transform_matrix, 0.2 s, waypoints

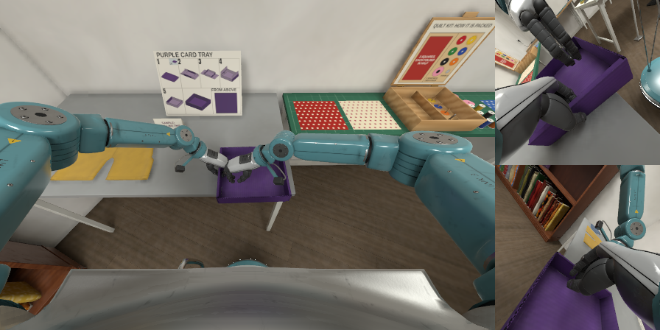R 418 40 89, 1 17 -98, 6 98 17, 8, tips 15 35 125, 21 58 126, 4 58 125. L 483 113 23, 0 2 -100, -4 100 2, 4, tips 15 -40 123, 21 -58 124, 5 -59 124. Base. Head 0 55. Camera 124 0 600, 57 0 -82, 0 -100 0
right matrix: -0.998 0.061 0.008 0.418 0.062 0.983 0.174 0.040 0.003 0.174 -0.985 0.089; gripper: 0.008; thumb: 0.015 0.035 0.125; index: 0.021 0.058 0.126; middle: 0.004 0.058 0.125
left matrix: -0.999 -0.042 0.001 0.483 -0.042 0.999 0.022 0.113 -0.002 0.022 -1.000 0.023; gripper: 0.004; thumb: 0.015 -0.040 0.123; index: 0.021 -0.058 0.124; middle: 0.005 -0.059 0.124
base: 0.000 0.000 0.000
head: 0.000 0.961

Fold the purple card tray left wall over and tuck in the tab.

right matrix: -0.999 0.047 0.007 0.414 0.047 0.981 0.189 0.061 0.002 0.189 -0.982 0.090
left gripper: 0.000; thumb: 0.018 -0.063 0.112; index: 0.020 -0.042 0.117; middle: 0.005 -0.050 0.119
